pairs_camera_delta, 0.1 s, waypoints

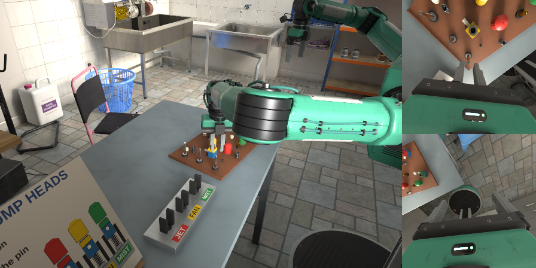R 409 -337 1254, -3 86 50, 66 -36 66, 110. L 56 47 1007, -2 86 50, 100 -2 8, 22. Camera 642, 3 -86 -50

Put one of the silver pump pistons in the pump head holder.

R: position x=-1 y=+0 z=+1 rotation rx=+0.0 ry=+0.0 rz=+0.1 | L: position x=-2 y=+31 z=+14 rotation rx=-0.3 ry=-0.1 rz=+0.0
